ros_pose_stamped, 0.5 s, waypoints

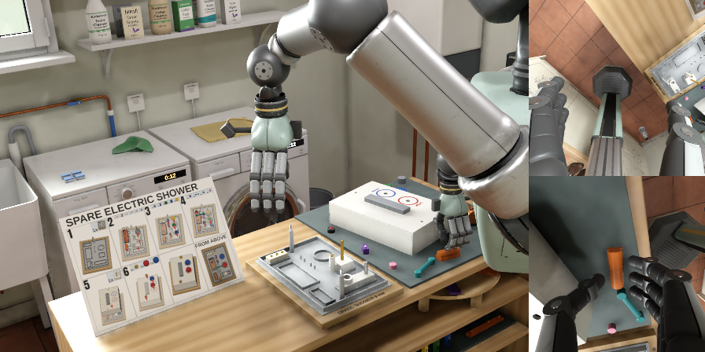R 130 -546 63, -2 4 -100, -57 82 5, 31, tips 0 -25 145, 23 23 147, 0 23 147, -23 23 147. L 484 -28 438, 0 0 -100, 0 -100 0, 126, tips 0 76 145, 23 -74 147, 0 -74 147, -23 -74 147. Base. Camera 232 1002 903, 24 -89 -38, -97 -23 -6
right_pose: {position: {x: 0.1299, y: -0.5458, z: 0.0630}, orientation: {x: 0.301, y: -0.953, z: -0.023, w: 0.002}}
right_gripper: {position: 0.0306}
right_thumb: {thumb_x: 0.0000, thumb_y: -0.0249, thumb_z: 0.1453}
right_index: {index_x: 0.0230, index_y: 0.0226, index_z: 0.1470}
right_middle: {middle_x: 0.0000, middle_y: 0.0233, middle_z: 0.1468}
right_ring: {ring_x: -0.0230, ring_y: 0.0232, ring_z: 0.1469}
left_pose: {position: {x: 0.4844, y: -0.0282, z: 0.4381}, orientation: {x: -1.000, y: 0.000, z: 0.001, w: 0.001}}
left_gripper: {position: 0.1261}
left_thumb: {thumb_x: 0.0000, thumb_y: 0.0758, thumb_z: 0.1449}
left_index: {index_x: 0.0230, index_y: -0.0741, index_z: 0.1465}
left_middle: {middle_x: 0.0000, middle_y: -0.0741, middle_z: 0.1465}
left_ring: {ring_x: -0.0230, ring_y: -0.0741, ring_z: 0.1465}
base: {forward: 0.0000, left: 0.0000, turn_left: 0.000}

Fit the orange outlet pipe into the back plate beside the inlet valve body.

right_pose: {position: {x: 0.1306, y: -0.5447, z: 0.0406}, orientation: {x: 0.301, y: -0.953, z: -0.020, w: 0.004}}
right_gripper: {position: 0.0304}
right_thumb: {thumb_x: 0.0000, thumb_y: -0.0249, thumb_z: 0.1454}
right_index: {index_x: 0.0230, index_y: 0.0227, index_z: 0.1469}
right_middle: {middle_x: 0.0000, middle_y: 0.0226, middle_z: 0.1467}
right_ring: {ring_x: -0.0230, ring_y: 0.0225, ring_z: 0.1468}
left_pose: {position: {x: 0.4840, y: -0.0278, z: 0.4382}, orientation: {x: -1.000, y: 0.000, z: 0.000, w: 0.000}}
base: {forward: 0.0001, left: 0.0000, turn_left: 0.000}
